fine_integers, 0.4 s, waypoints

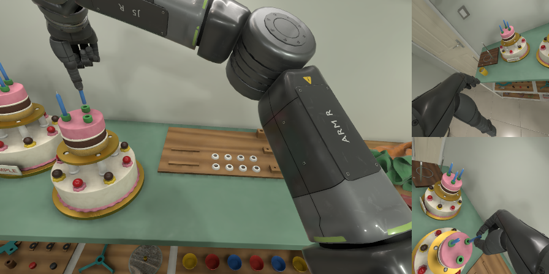R 632 -72 293, 0 0 -100, 100 -9 0, 0, tips 15 38 124, 16 57 125, 7 45 65, -10 42 58, -21 41 52. L 462 373 355, 0 0 -100, -100 0 0, 96, tips 15 12 123, 21 -106 124, 4 -106 125, -13 -107 122, -28 -104 102. Base. Head -35 30. Camera 140 -50 476, 63 -50 -59, -57 -82 8
63176,-7162,29314,-23199,-21145,23,0,1502,3839,12430,1593,5699,12534,672,4483,6480,-989,4164,5790,-2122,4107,5235,46201,37310,35545,22193,-22191,-2,9600,1502,1201,12308,2110,-10565,12424,399,-10619,12530,-1254,-10691,12154,-2814,-10436,10222,0,0,0,-6083,5187

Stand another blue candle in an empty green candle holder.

63436,-7145,28616,-23199,-21141,27,0,1595,4524,12232,1684,5051,12300,669,4486,6474,-1041,4117,5848,-2079,4063,5294,46198,37316,35546,22194,-22190,-6,9600,1502,1201,12308,2110,-10565,12424,399,-10619,12530,-1254,-10691,12154,-2814,-10436,10222,-16,-10,1,-6078,5186
